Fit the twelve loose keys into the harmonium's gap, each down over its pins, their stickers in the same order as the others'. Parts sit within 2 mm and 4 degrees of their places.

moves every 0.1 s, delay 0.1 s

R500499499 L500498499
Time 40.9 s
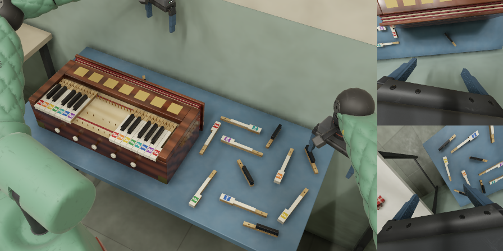C550 R597737418500600500431500572110e594700293 L478732566500600500431500572110e358697528

R499496499 L499496499
R499491499e501494506 L499491499e507493502
R499484499e501486506 L499484499e507485502
R499477499e501480506 L500476498e508479502
R499473498e501480507 L499472498e509479502
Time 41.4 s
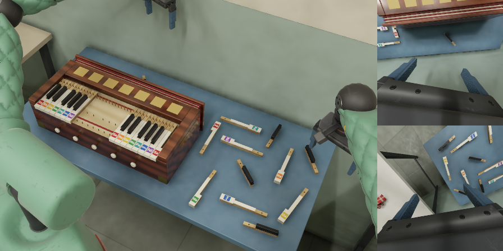C550 R597731418500600499431500572110e594694293 L478726566500600500431500572110e358691528

R500473498e501480507 L500473499e509479502
R500476499e501480507 L500476499e508479502
R500479499e502481506 L500479499e508480502
R500479499e502481506 L499478499e508480502
R500477499e501479506 L499477499e508479502
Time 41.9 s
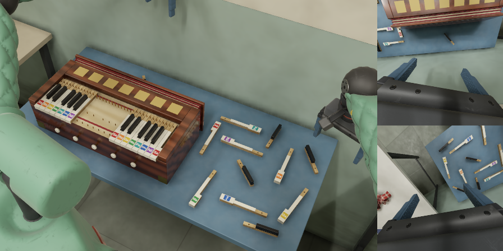C550 R597718418500600499431500572110e594683293 L478714566500600500431500572110e358680528

R499477499e501479506 L500477498e508479501
R499479499e501481506 L500479498e508480502
R500480499e502482506 L500479499e508480502
R500481499e502481506 L499480499e508480502
R499487498e502485505 L499486498e507484502
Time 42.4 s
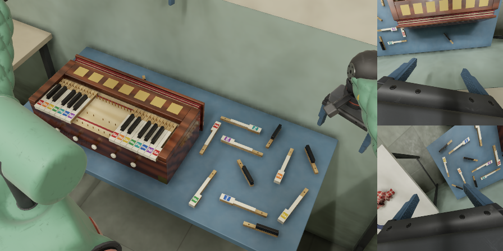C550 R597708418500600500431500572110e594671293 L478703566500600500431500572110e358668528

hold
hold
R500499499 L500499499
hold
hold
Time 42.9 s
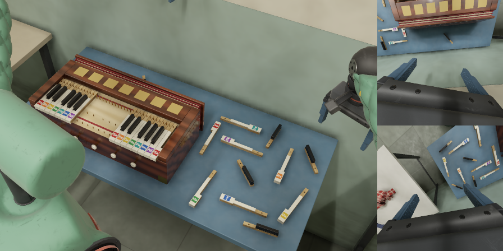C550 R597707418500600499431500572110e594669293 L478702566500600500431500572110e358667528

R501498498 L501500495500500500489
R505498496500501500500 L505504490500499500500
R515499493500504500500 L514514478500497500500
R525499490500506500500 L523524464500496500500e519502504
R534499487500508500500 L533536451500494500500e525501505
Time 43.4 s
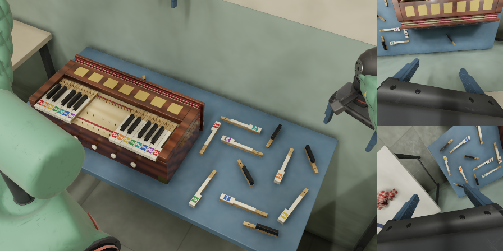C550 R603706416500600499434500576110e594671291 L484708557500600500428500570099e361667529

R541499484501510500500 L539544442500493500500e533502506
R542499483501511500500 L540547440500493500500e538504506
R543499482500511500500 L541550437500493500500e545505506
R542498484499510499500 L539548440500492499500e549505505
R541498484500510499500 L539551439500492499500e555507504
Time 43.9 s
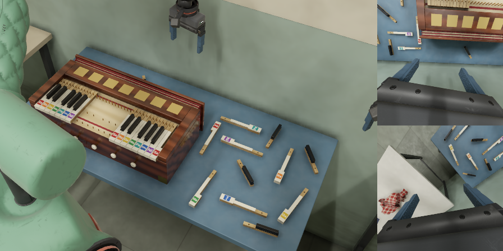C550 R626706408499600499450500587110e594673287 L505735525499600500419499559099e379668531

R534498486500509499500 L539550440500493499500e559509502
R528498489500507499500 L540551439499493499500e564510499
R517498494500504499500 L536550445499493499500
R507498497 L530550453500494499500
R500497499500501500500 L520550467500496499500e546522498
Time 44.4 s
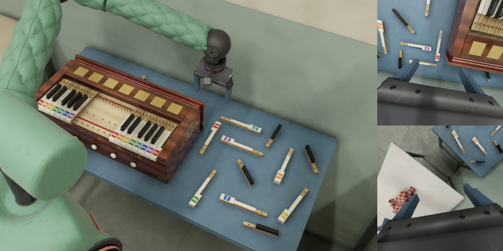C550 R639707403500600500460500592110e594674286 L525763496499600501412499548099e408673530

R498497500 L511550481e535524499
L504549492e525528501
L500547498e519529502
L499540500e514525502
L499531500e513522501
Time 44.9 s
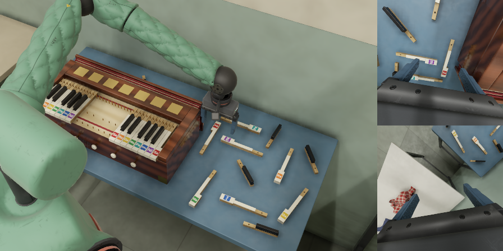C550 R639706403499600500460500592110e594674286 L529789490500600500412500547099e419684531

L499518500500499500500e510514500
L499507500
L499501501
hold
hold
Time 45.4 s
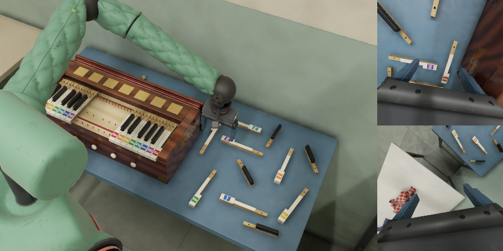C550 R639706403499600500460500592110e594674286 L529794490500600500411500546099e420687531

hold
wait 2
R498497500 L498498499
R497496500 L498497499
L498497500
R497498500
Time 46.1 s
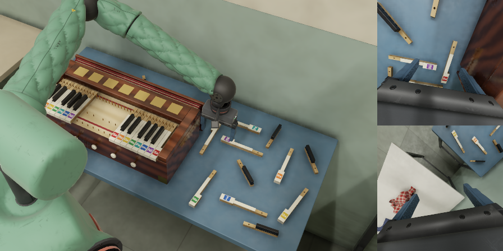C550 R639706403499600500460500592110e594674286 L528794490500600500411500546099e420687531

hold
hold
hold
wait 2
L496505506500500499477
L495512510
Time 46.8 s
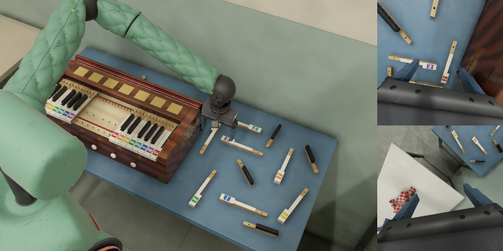C550 R639706403499600500460500592110e594674286 L528795491500600500411500546099e419687531

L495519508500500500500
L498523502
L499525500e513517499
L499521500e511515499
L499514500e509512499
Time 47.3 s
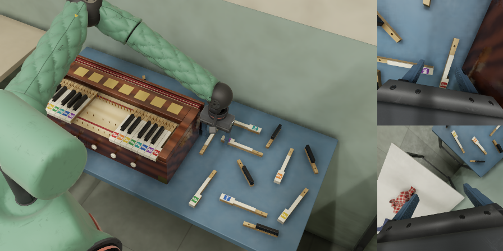C550 R639706403499600500460500592110e594674286 L527807493500600500411500546076e421694532

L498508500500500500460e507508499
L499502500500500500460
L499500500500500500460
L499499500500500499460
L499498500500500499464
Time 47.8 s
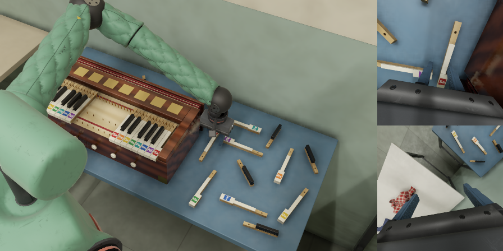C550 R639706403499600500460500592110e594674286 L527809493500600500411500546034e421695532

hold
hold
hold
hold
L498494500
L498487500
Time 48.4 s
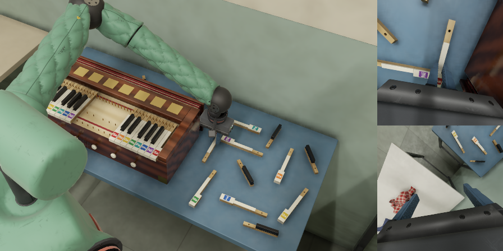C550 R639706403499600500460500592110e594674286 L527809493500600500411500546011e421695532

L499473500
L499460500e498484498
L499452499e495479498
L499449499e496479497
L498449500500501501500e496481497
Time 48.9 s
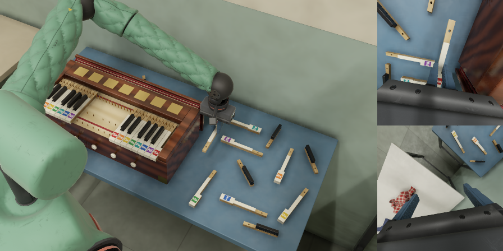C550 R639706403499600500460500592110e594674286 L527788493501600500411500546011e416684531

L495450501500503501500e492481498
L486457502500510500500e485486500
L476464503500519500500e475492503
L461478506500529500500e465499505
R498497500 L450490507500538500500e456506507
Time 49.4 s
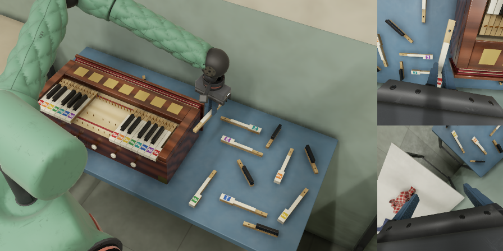C550 R639706403499600500460500592110e594674286 L517768495500600501427500569011e401676532

L444496508499544500500e450511507
L442498508500546501500e448512505
L442500508500546501500e446514503
L441500508500547501500e444516500
L441499508500546501500e442516497
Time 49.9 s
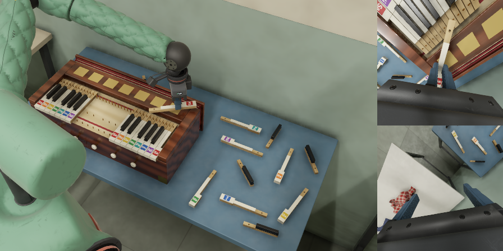C550 R639706403499600500460500592110e594674286 L487767499500600500503500600011e369682534

L442499508500545500500e443517493
L441499508500546500500e440519490
L441499509500546501500e441521487
L441499509500547501500e440522483
L441500508500547500500e440525478
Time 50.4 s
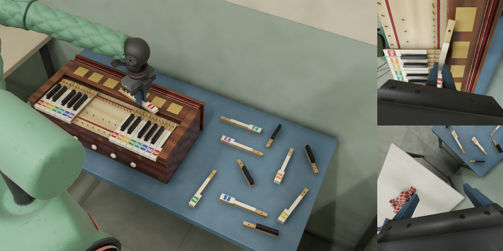C550 R639706403499600500460500592110e594674286 L456767504500600500578500562011e333693527

L444500507500545500500e443524475
L444499507501544501500
L446498507501543501500
L447499507500543501500
L453499507500538500500
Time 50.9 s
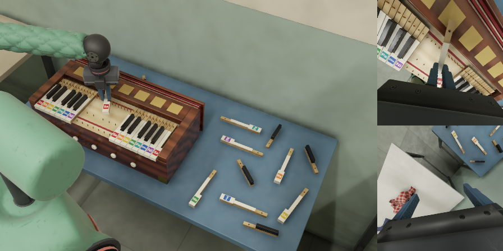C550 R639706403499600500460500592110e594674286 L426767508500600500599500485011e300710509

L461499505500531500500
L474499503500521501500
L487499502500511501500
L495499500500505500500
L498500499
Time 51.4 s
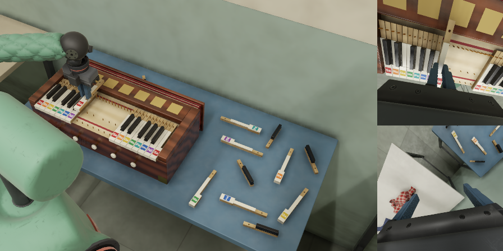C550 R639706403499600500460500592110e595674287 L414768510500600499588500453011e288718499

L499502499
L500505499
L500504499
hold
hold
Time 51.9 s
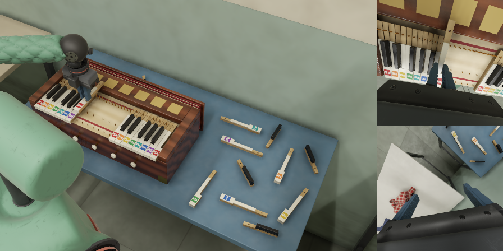C550 R639706403499600500460500592110e594674287 L414770510500600500588500453011e288718499

hold
hold
hold
L501498498
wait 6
L499500498
L499501496500499500500
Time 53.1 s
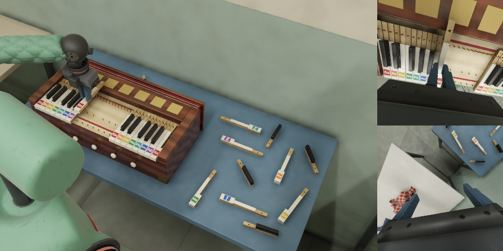C550 R639706403499600500460500592110e594674287 L414770510500600500588499453011e288718499

L499502495
L499503497
L499503499
L499503499
L499504499
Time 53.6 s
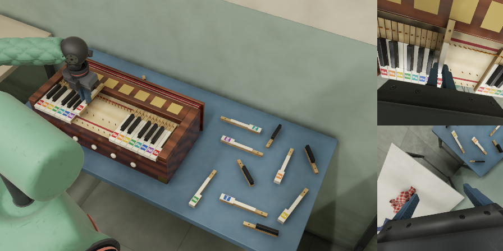C550 R639706403499600500460500592110e594674287 L414772509500600499588499453011e288718498

L500504499
L500504499
L500504499
L499505499
L499505499
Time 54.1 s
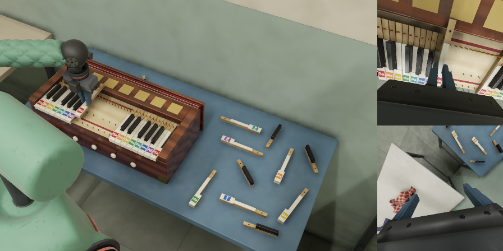C550 R639706403499600500460500592110e594674287 L414774508501600500589500453011e288718498

L500498499500500500500
hold
hold
hold
hold
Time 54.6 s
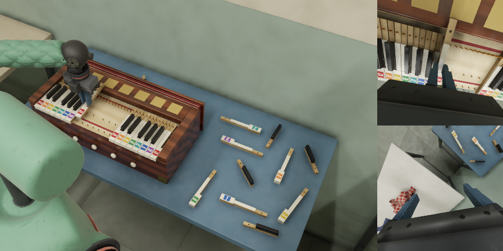C550 R639706403499600500460500592110e594674287 L414774509501600500588500453011e288718498

hold
L500497499500500501500
L501495499
L501494499
L500494499
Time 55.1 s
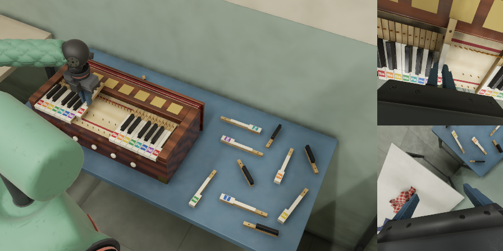C550 R639706403499600500460500592110e594674287 L415773508500600500588500453011e289718499

hold
hold
hold
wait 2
L498499498
L497500496
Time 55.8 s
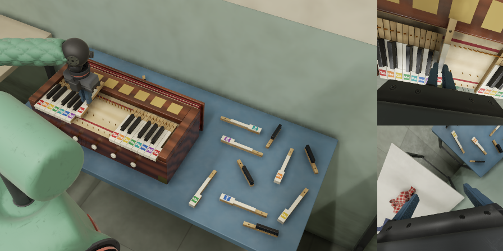C550 R639706403499600500460500592110e594674287 L414772508500600500588500453011e289718499

L497500495
L498500496
hold
L499501499
L499503499
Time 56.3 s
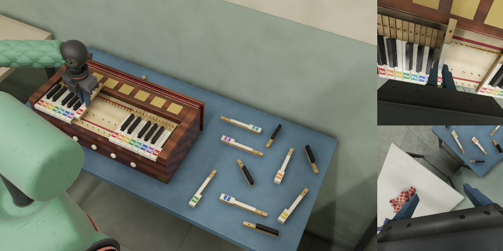C550 R639706403499600500460500592110e594674287 L414773507500600500588500453011e288718498

L500504499
L500504499
L499504500
L500498499
hold
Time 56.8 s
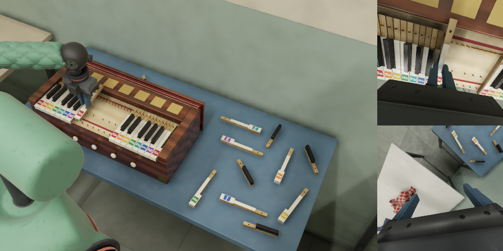C550 R639706403499600500460500592110e594674287 L414775507500600500588500453011e288718498

hold
hold
hold
hold
L499496499
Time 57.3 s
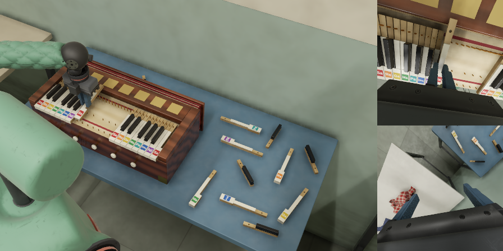C550 R639706403499600500460500592110e594674287 L414775507500600500588500453011e288718498

L499494499
L500493499
L500493499
hold
hold
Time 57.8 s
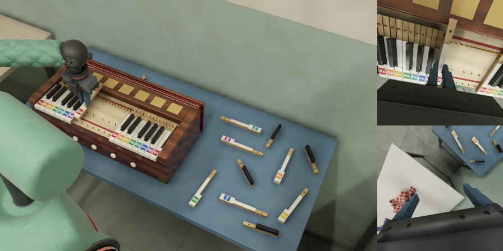C550 R639706403499600500460500592110e594674287 L414773507500600500588500453011e288718498

hold
L499499500
L499500500500499500500
L499501500
L500503500
L500504499
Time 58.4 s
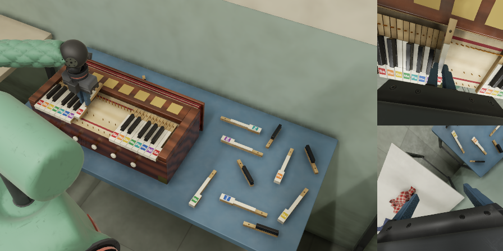C550 R639706403499600500460500592110e594674287 L413774508500600500589500454011e288718498

L500504499
L499504499
L500498499
hold
L500499499
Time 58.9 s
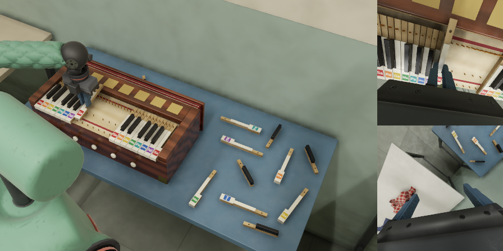C550 R639706403499600500460500592110e594674287 L414775507500600500589500454011e288718498

L499499499
hold
hold
hold
L500496499
L500494499
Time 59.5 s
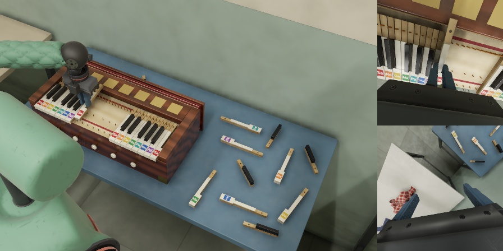C550 R639706403499600500460500592110e594674287 L413775507500600500589500454011e288718498

L500493499
L499494499
L499495499
hold
hold
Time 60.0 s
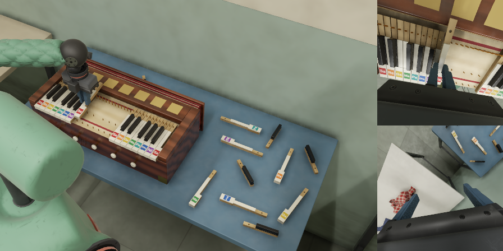C550 R639706403499600500460500592110e594674287 L413772508500600500589500454011e288718498

L500499499
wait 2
L499496498
L498494496499500500500
L497494494498500501500
L496495492497500502500
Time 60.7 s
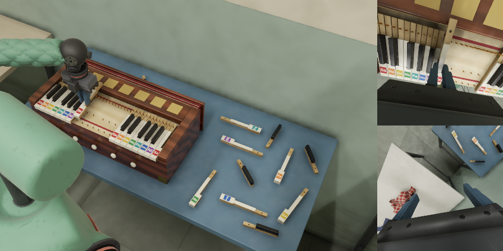C550 R639706403499600500460500592110e594674287 L413771507499600499589500454011e287718498

L496496492495500502500
L496498492494501503500
L497500493494501503500
L498501495494500503500
L498501497496500502500
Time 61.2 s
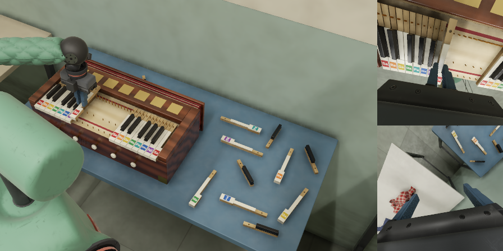C550 R639706403499600500460500592110e594674287 L411771503495599489588500453011e289717499

L499501498498500501500
L499500498
hold
hold
hold
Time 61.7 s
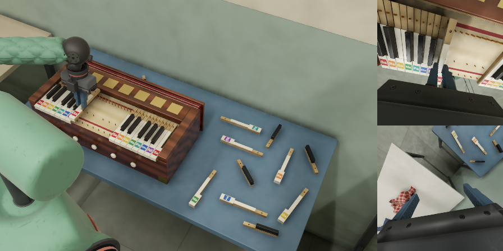C550 R639706403499600500460500592110e594674287 L411772503493599486589500454011e289717499

hold
L500500499
L499502499
L499503499
L500503499
L500503499
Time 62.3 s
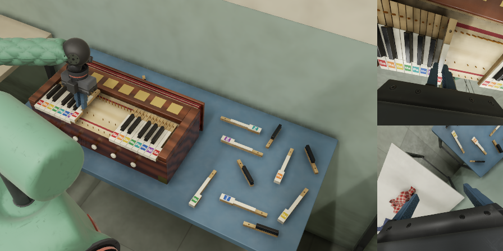C550 R639706403499600500460500592110e594674287 L411773503493599486589500454011e289717499

L499504499
L499504499
L499503499
L499503499
L499502500
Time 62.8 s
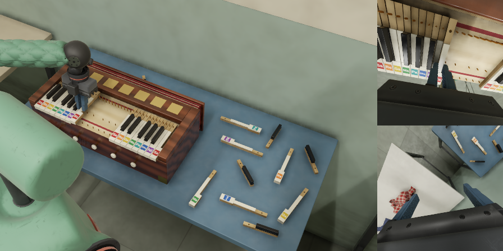C550 R639706403499600500460500592110e594674287 L411776503493599486589500454011e289717499

hold
hold
hold
L500499499500500500510
L500499499500500500506
hold
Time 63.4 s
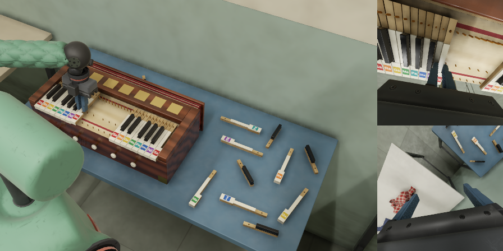C550 R639706403499600500460500592110e594674287 L411777503493599486588500453021e289717499

L499498499
hold
hold
L500496499
L500490499
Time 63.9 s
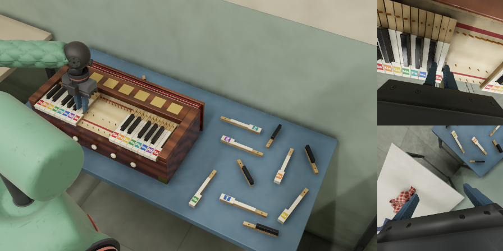C550 R639706403499600500460500592110e594674287 L411776503493599486588500453017e289717499

L500484499
L500480499
L505483498501500500513
L514491496502500500500
L529497494502500499500
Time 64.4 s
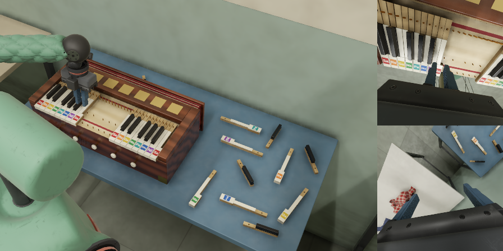C550 R639706403500600500460500592110e594674286 L414769502493599488589500453024e291715502

L545499491502500498500
L557499489503500498500e562469545
L563499487503500499500e572466547
L565498486503500499500e578467543
L569498485502501498500e584468538
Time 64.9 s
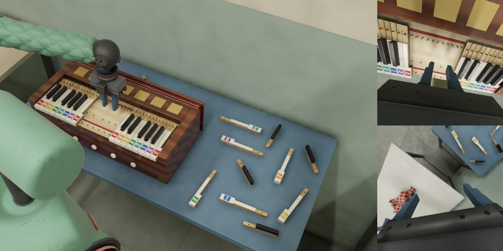C550 R639706403499600500460500592110e595674286 L444769497495600492588501453030e323700523

L568498486502500497500e585472529
L568498486503500498500
L568498486503500498500
L570498486503500498500e586484514
L569498486503500497500e582487508
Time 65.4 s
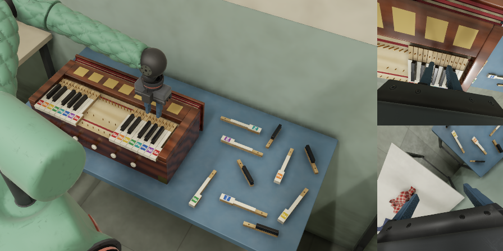C550 R639706403499600500460500592110e594674286 L481769489497600497588501453030e367688535

L568499487503500497500e578490503
L568499487e579493498
L569498487e578496494
L568498487e575500490
L568498487e572503487
